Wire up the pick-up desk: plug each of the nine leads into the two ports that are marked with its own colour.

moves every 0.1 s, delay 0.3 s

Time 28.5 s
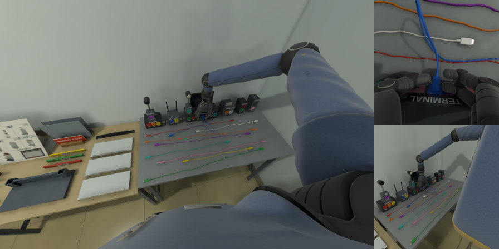C550 R533698426499600498403498476022t500477659i515522660m485522660e608555372 E488550

R494481458500490499500
R480488457500480499500
R465495462500471500500
R454498470500466500500e470495513
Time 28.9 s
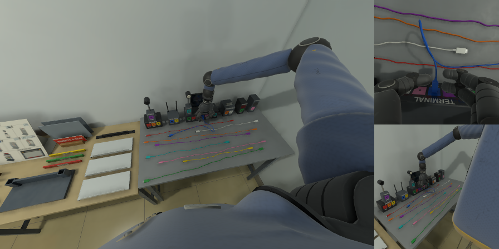C550 R534692418499600498403499474022t500477659i515521660m485522660e614550369 E488550

R451499477501464500500e462494515
R448498481500463501500e458494515
R447498486500463501500e454496515
R447499488500464501500e452497514
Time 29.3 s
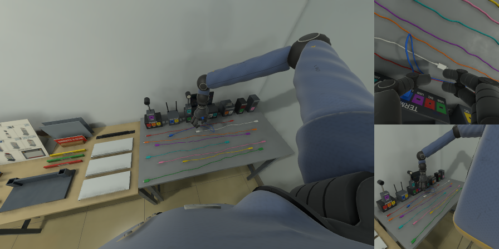C550 R521689403500600499419500441022t500477659i515521660m485522660e608547372 E488550

R446500489500464501500e452496512
R446503490500464502500e452498510
R449507491500464502500e453501508
R454512492500465502500e454505507
